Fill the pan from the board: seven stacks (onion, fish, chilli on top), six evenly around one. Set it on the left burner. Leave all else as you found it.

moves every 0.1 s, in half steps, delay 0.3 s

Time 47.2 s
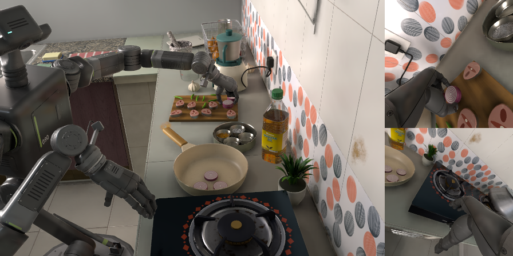C532 R452660419500600500598500480096t515488623i521606624m504606625r487607622l472604602e384648369 L526696609503598521401500513028t515484625i515426625m507456573r490460565l479461558e425644620

hold
hold
hold
hold
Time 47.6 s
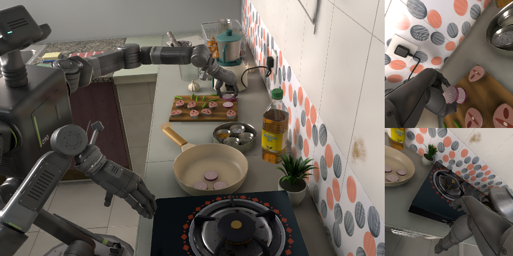C532 R452660419500600500598500480096t515488623i521606624m504606625r487607622l472604602e384648369 L526689609503598521401500513027t515483624i515426625m507456570r490459562l479461556e425642620

L496488469500508500500
L494480437500516500500
L493476407500524500500
L493478396500528500500
L491484389500528500500e520498485
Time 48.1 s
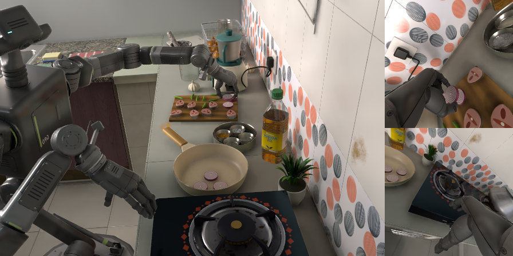C532 R452660419500600500598500480096t515488623i521606624m504606625r487607622l472604602e384648369 L526688605504598520401500516026t515483624i515426625m507456570r490459562l479461556e425642620

L488488391500528500500
L488492391500528500500
L491494389500528500500
L491494389500526500500
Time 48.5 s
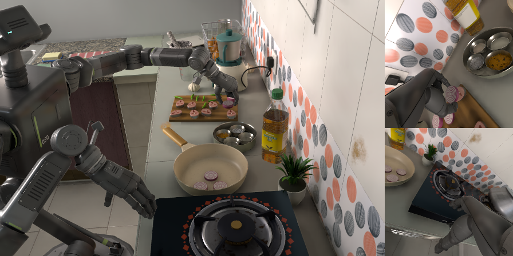C532 R452660419500600500598500480096t515488623i521606624m504606625r487607622l472604602e384648369 L525685583507598520406500534026t515482624i515426625m507456570r490459562l479461556e428642618

L491494389498528499500
L490494391498528499500
L490494391500528500500e540504456
L489496389500528500500e541502453
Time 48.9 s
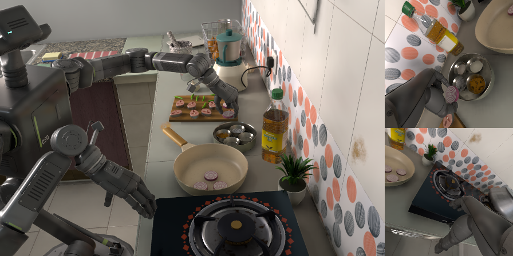C532 R452660419500600500598500480096t515488623i521606624m504606625r487607622l472604602e384648369 L523684560511598518415500552026t515482624i515426625m507456570r490459562l479461556e434644612

L490496391500526500500
L491498389498526499500
L491498389498528499500
L490504391500528500500
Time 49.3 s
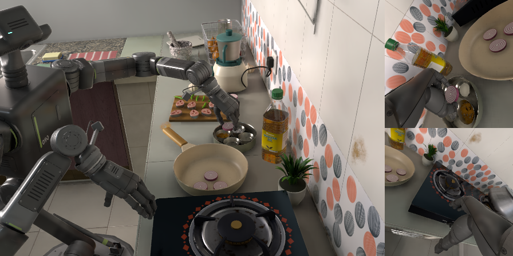C532 R452660419500600500598500480096t515488623i521606624m504606625r487607622l472604602e385648369 L521683538515598515427500568026t515482624i515426625m507456570r490459562l479461556e442645604

L489510393500528500500
L491522396500526500500e530510430
L491534400500526500500e524512430
L493552420498522499500
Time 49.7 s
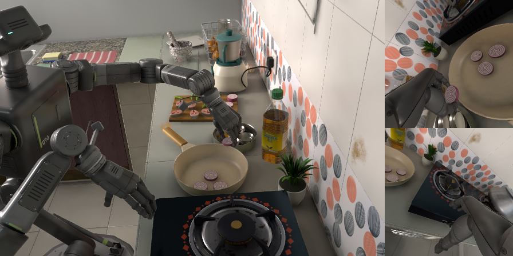C532 R452660419500600500598500480096t515488623i521606624m504606625r487607622l472604602e385648368 L520684517517598512440500580026t515482624i515426625m507456570r490459562l479461556e450647591

L494564443498518499500
L496558473
L499540491
L499518502
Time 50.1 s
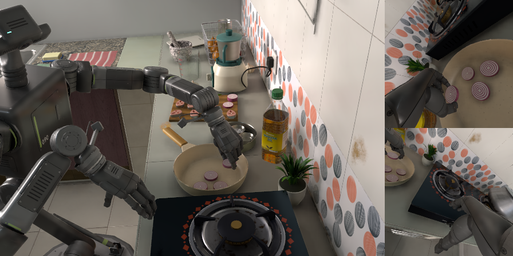C532 R452660419500600500598500480096t515488623i521606624m504606625r487607622l472604602e384647369 L519693495519598509457500590026t515482624i515426625m507456570r490459562l479461556e455650577

hold
L497498501500502500500
hold
hold
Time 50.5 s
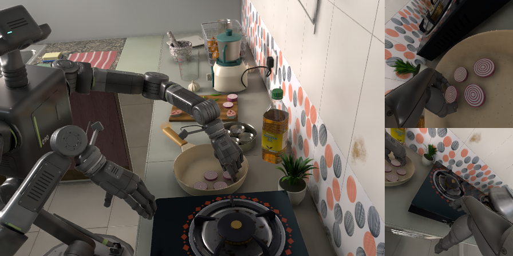C532 R452660419500600500598500480096t515488623i521606624m504606625r487607622l472604602e384647368 L518701493519598508459500591026t515482624i515426625m507456570r490459562l479461556e454655573

hold
hold
L499496504
L500496506
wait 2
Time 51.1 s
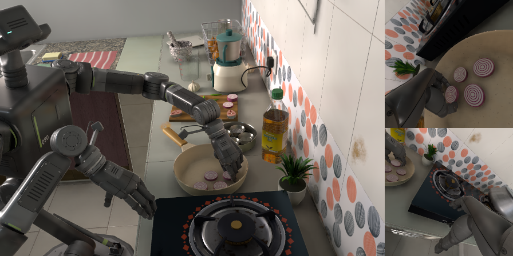C532 R452660419500600500598500480096t515488623i521606624m504606625r487607622l472604602e384647368 L518701493519598508460500592026t515482624i515426625m507456570r490459562l479461556e454655573

Lt499496500m500500499r500500499
hold
Lt500498500i500502500
L497500501t501500500i500499500m500500501r500500501
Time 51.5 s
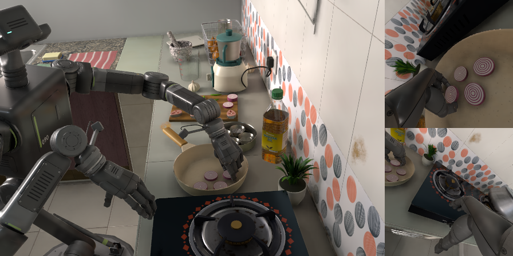C532 R452660419500600500598500480096t515488623i521606624m504606625r487607622l472604602e384647368 L519700493519598508460500592026t515482624i515426625m507456570r490459562l479461556e454655574

L497502501t501501500
Lt500502500i500498500
Lt500503500i500498500
L499498502t500503500i500497500
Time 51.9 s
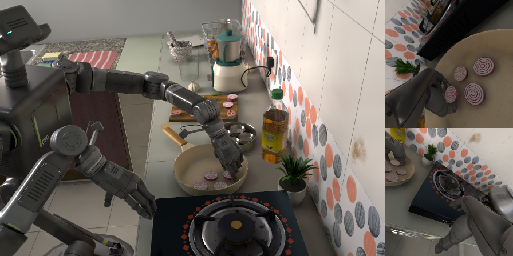C532 R452660419500600500598500480096t515488623i521606624m504606625r487607622l472604602e384647368 L519701493519598508460500592027t515483624i515426625m507456569r490459562l479461556e454655574

L499488502t500506500i500491500m500500501r500500501l500500501
L499470502500498500500t500504500i500490500m500500503r500500502l500500502
L501448517500494500500t500503500i500494500
L502432543500490500500i500499500m500500502r500500502l500500502
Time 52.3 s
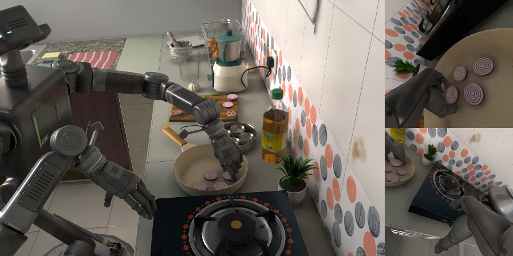C532 R452660419500600500598500480096t515488623i521606624m504606625r487607622l472604602e384647368 L518701493519598508460500592031t515486624i515424625m507456570r490459562l479461556e454655574

L507432574500484500500i500502500m500500501
L508446596500480500500r500500502e484470566
L510466609500478500500i500501500l501500501e476476570
L511480613500478500500m500500501
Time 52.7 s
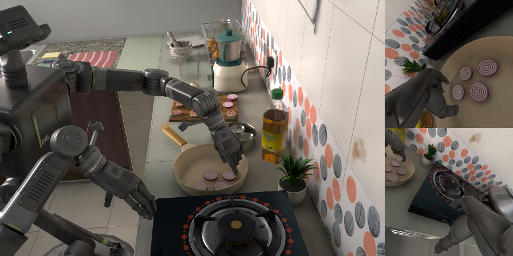C532 R452660419500600500598500480096t515488623i521606624m504606625r487607622l472604602e384647368 L519694495519598509457500590039t515490624i515415625m507456573r490459564l478461558e454651577

L511486613500478500500
L511496613500478500500
L511498613500478500500
L512500616500476500500
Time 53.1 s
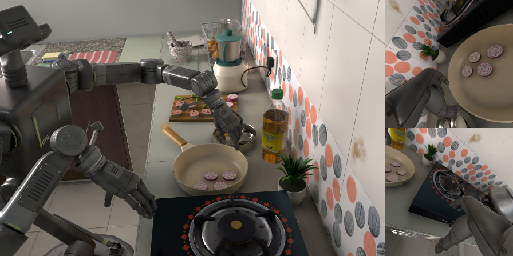C532 R452660419500600500598500480096t515488623i521606624m504606625r487607622l472604602e384647368 L521684515518598511445500583039t515490624i515416625m507456574r490459566l479461559e450647591

L511500613500478500500
L510500615500478500500e464486545
L511500613502478501500
L511500611502478501500
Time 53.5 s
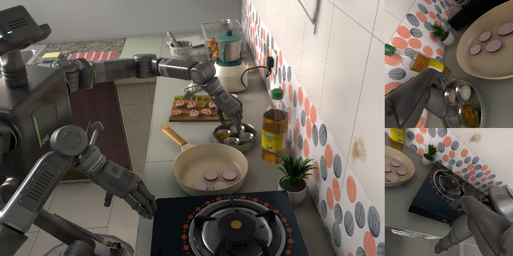C532 R452660419500600500598500480096t515488623i521606624m504606625r487607622l472604602e384648368 L524684542515598514431501572039t515490624i515416625m507456574r490459566l479461560e442646603

L511502611500478500500
L511500613500478500500
L511500613500478500500
L511500611501478498500
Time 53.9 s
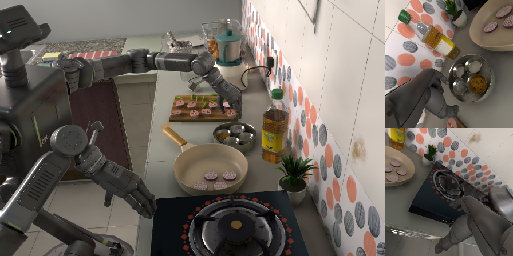C532 R452660419500600500598500480096t515488623i521606624m504606625r487607622l472604602e384647369 L526684565512598517420500560039t515490624i515416625m507456574r490459566l479461560e435644611

L511500613501476498500
L509502611500476500500
L509506613502478501500e496492505
L511510611502478501500e500492500
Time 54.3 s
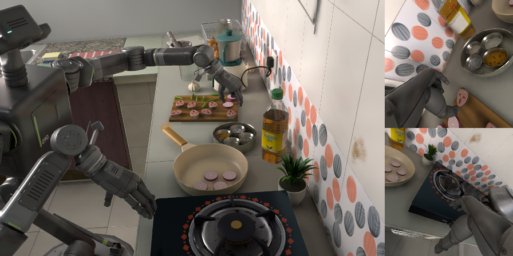C532 R452660419500600500598500480096t515488623i521606624m504606625r487607622l472604602e384647369 L529685589510598518412500547039t515490624i515416625m507456574r490459566l479461560e430643616

L509516598501478498500
L506528570501484498500
L502526539502490501500
L499512515
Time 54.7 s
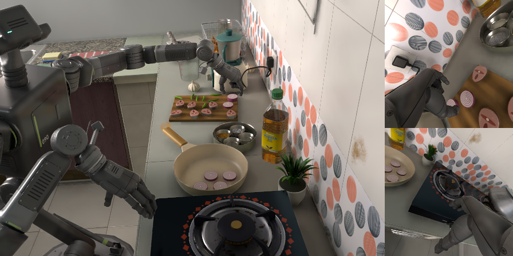C532 R452660419500600500598500480096t515488623i521606624m504606625r487607622l472604602e384648369 L531687613506598519405500532039t515490624i515416625m507456574r490459566l479461560e429642617

hold
L497496497501500498500
hold
hold
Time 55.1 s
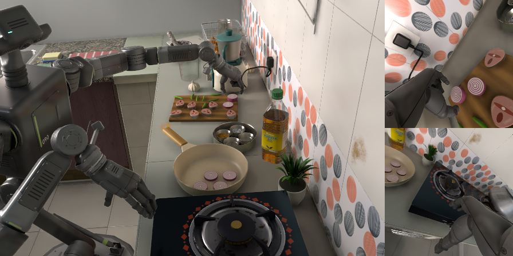C532 R452660419500600500598500480096t515488623i521606624m504606625r487607622l472604602e384648369 L532692623504598520403500523039t515490624i515416625m507456574r490459566l479461560e430643616

L501512498t500495500i500505500
L501528498
L499526497i500505500
L498512499t500496500i500505500
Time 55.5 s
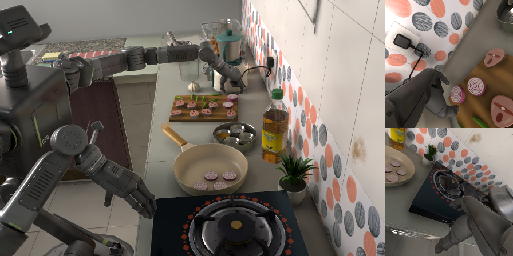C532 R452660419500600500598500480096t515488623i521606624m504606625r487607622l472604602e384648369 L532692623505598520403500523039t515490624i515416625m507456574r490459566l479461560e429643617

Li500505500
L496498499t500496500i500505500
Lt500501500i500501500
L498496499t500497500i500503500m500500499r500500498l500500499
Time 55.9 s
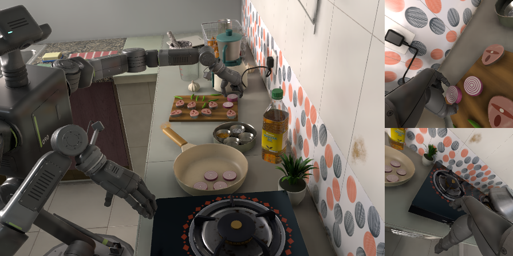C532 R452660419500600500598500480096t515488623i521606624m504606625r487607622l472604602e384648369 L533696623505598520403500523032t515486624i515422625m507456574r490459566l479461560e430645616

L498490499m500500497r500500497l500500498
L498480499t501496500i501504500l500500497
L498460499t501495499i501505499m500500497r500500497
L498450499m500500498
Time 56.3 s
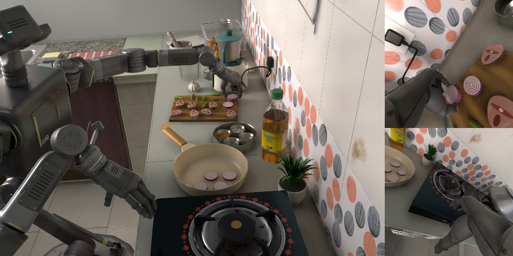C532 R452660419500600500598500480096t515488623i521606624m504606625r487607622l472604602e384648369 L532697623505598520403500523028t515484624i515425626m507456574r490459565l479461559e430645616

L496460499m500500498
Lt500496500l500499499
hold
hold
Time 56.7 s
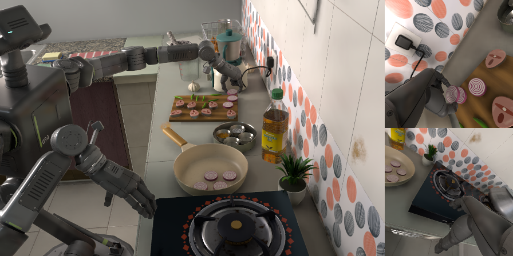C532 R452660419500600500598500480096t515488623i521606624m504606625r487607622l472604602e384648369 L532689623505598520403500523027t515483624i516426625m507456570r490459562l479461556e430643616

hold
L499496497
L497496495
hold
hold
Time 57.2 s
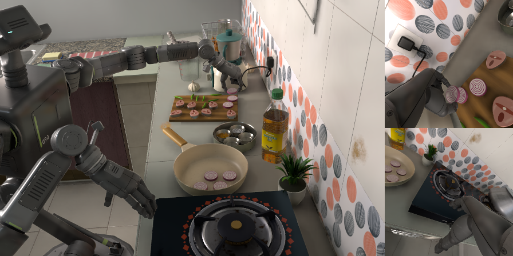C532 R452660419500600500598500480096t515488623i521606624m504606625r487607622l472604602e384648369 L532689623505598520403500523026t515483624i516427625m507456569r490459562l479460556e429642617

L498496499
hold
L498494493
L494488468500502500500
L487480439500504500500
L482478410500506500500
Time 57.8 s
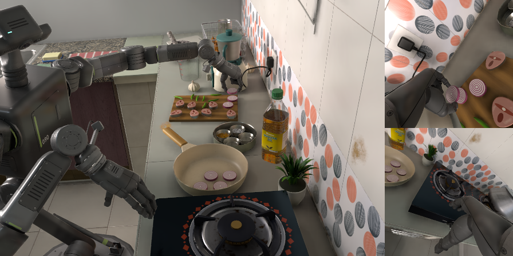C532 R452660419500600500598500480096t515488623i521606624m504606625r487607622l472604602e384648369 L532689623505598520403500523026t515483624i516427625m507456569r490459562l479460556e429642617

L480480396500506500500
L478484389500506500500e502494501
L479488387500506500500e508492496
L479490387500506500500e511500491
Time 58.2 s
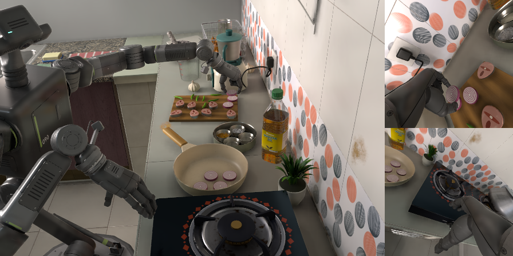C532 R452660419500600500598500480096t515488623i521606624m504606625r487607622l472604602e384648369 L530686612506598520403500526026t515483624i516427625m507456569r490459562l479460556e428642618

L478494389499506502500
L478494389497506501500
L478494389498508499500
L478494389500508500500
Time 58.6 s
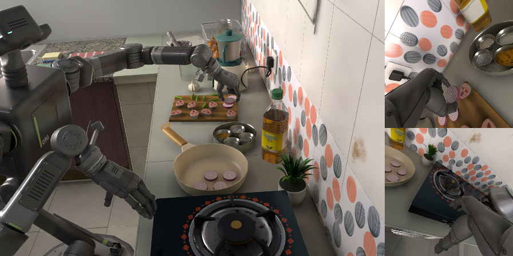C532 R452660419500600500598500480096t515488623i521606624m504606625r487607622l472604602e385648369 L526684589507598520405500530026t515483624i516427625m507456569r490459562l479460556e429641617

L478496389500506500500
L481496388500506500500e539506458
L480496390500506500500e541504455
L479494387500508500500e542504449
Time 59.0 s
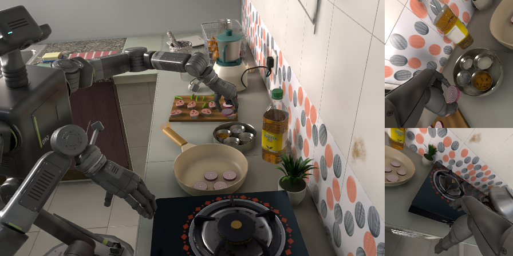C532 R452660419500600500598500480096t515488623i521606624m504606625r487607622l472604602e385648369 L522683566507598520406500535026t515483624i516427625m507456569r490459562l479460556e434644613

L478496389500506500500
L478498389500506500500
L479506392500506500500
L479520394500508500500
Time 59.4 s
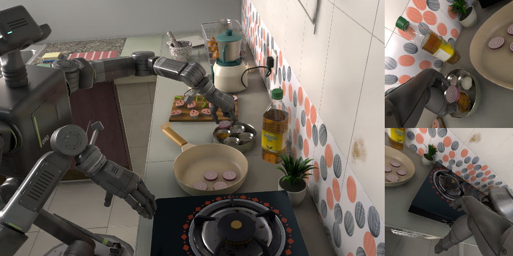C532 R452660419500600500598500480096t515488623i521606624m504606625r487607622l472604602e384648369 L519683546508598519408500538026t515483624i516427625m507456569r490459562l479460556e442645603

L481536401500506500500
L485556425500504500500e517526449
L490570448498504499500e508528465
L494562475
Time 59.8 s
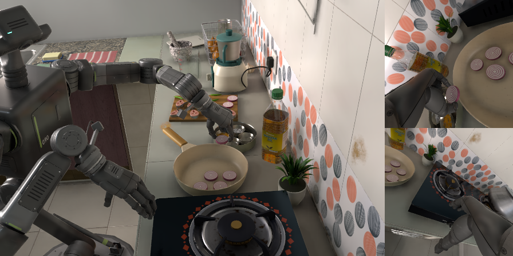C532 R452660419500600500598500480096t515488623i521606624m504606625r487607622l472604602e384648369 L515684522509598519409500542026t515483624i516427625m507456569r490459562l479460556e450648590

L496542492
L497520501
hold
hold
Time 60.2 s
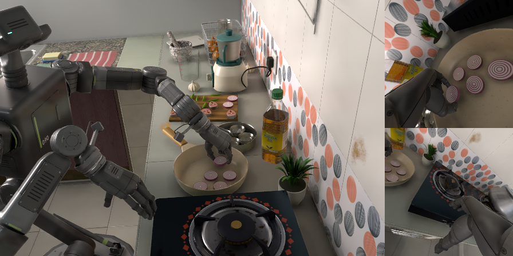C532 R452660419500600500598500480096t515488623i521606624m504606625r487607622l472604602e384648368 L512698507509598519411500545026t515483624i516427625m507456569r490459562l479460556e452654582

hold
hold
hold
L501498504
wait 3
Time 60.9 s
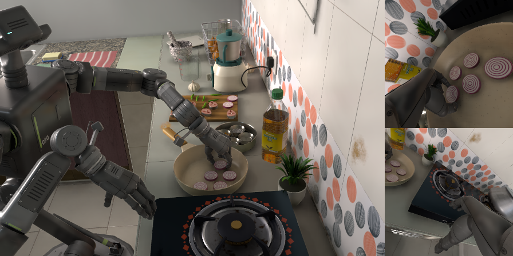C532 R452660419500600500598500480096t515488623i521606624m504606625r487607622l472604602e384648368 L512701507510598518411500545026t515483624i516427625m507456569r490459562l479460556e452655582

Lt500498500i500502500
L497500501t500499500i500501500
Lt500501500i500499500
Lt500502500i500498500
Lt500503500i500497500
L499496502t500503500i500497500
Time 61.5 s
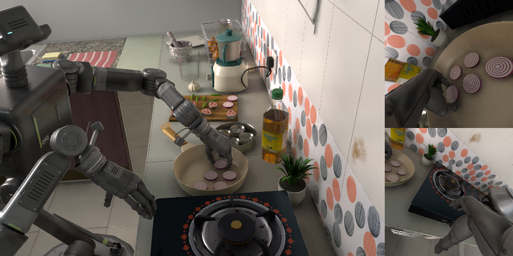C532 R452660419500600500598500480096t515488623i521606624m504606625r487607622l472604602e384648368 L512701508510598518411500545027t515483625i515426625m507456569r490459562l479460556e452655582

L499480504t500506500i500493500m500500502r500500502l500500501
L499460508i500493500m500500503l500501502
L502436526t500503500m500500504l500501503
L505424548497498501500r500500502
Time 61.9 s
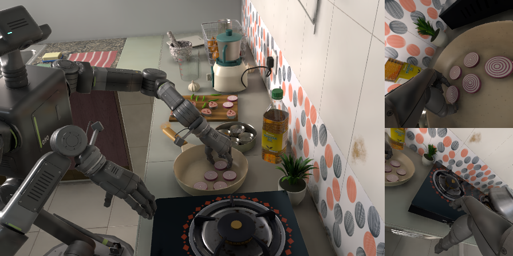C532 R452660419500600500598500480096t515488623i521606624m504606625r487607622l472604602e384648368 L512701508510598518411500545030t515485625i515424625m507456569r490459562l479460556e452655582

L508434577495496503500
L511452599494494504500r500500502l501500501
L514474610494494504500e463478572
L515488613495494503500
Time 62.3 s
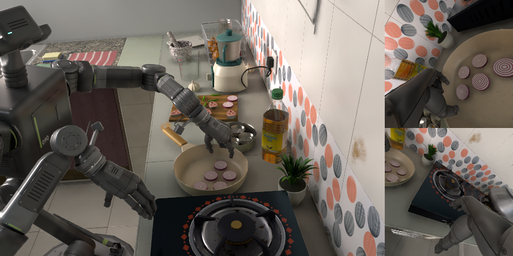C532 R452660419500600500598500480096t515488623i521606624m504606625r487607622l472604602e384648368 L513692511510598518411500545039t515490625i515417625m507457573r490459564l478461558e451651586

L515498613495494503500
L515500613493494502500
L515500613493496502500
L514502615495496503500
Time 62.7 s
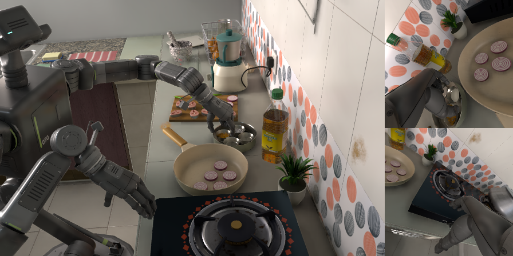C532 R452660419500600500598500480096t515488623i521606624m504606625r487607622l472604602e384648368 L516683534506599514409500541039t515490625i515416625m507456574r490459566l479461559e444646600

L514502615495494503500
L514502610493494502500e463486534
L515500613493494502500e466482531
L513502612495494503500e473488523
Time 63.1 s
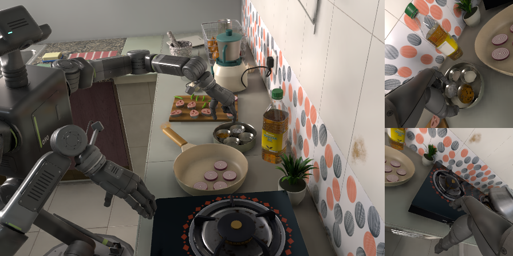C532 R452660419500600500598500480096t515488623i521606624m504606625r487607622l472604602e384648368 L519684554505599510408500539039t515490625i515416625m507456574r490459566l479461559e434645612

L513504612495494503500
L515504613495494503500
L514512610495496503500
L512520601496496501500
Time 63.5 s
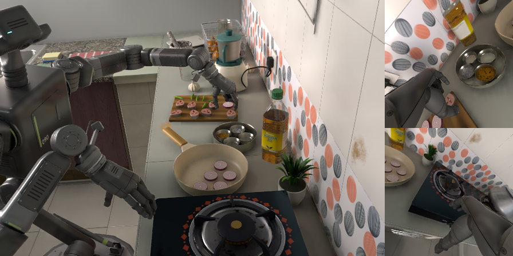C532 R452660419500600500598500480096t515488623i521606624m504606625r487607622l472604602e384648369 L522685578502600506406500535039t515490625i515416625m507456574r490459566l479461559e428642618

L509532575496496499500
L504538544498496499500
L500526519
L499506504500500500500
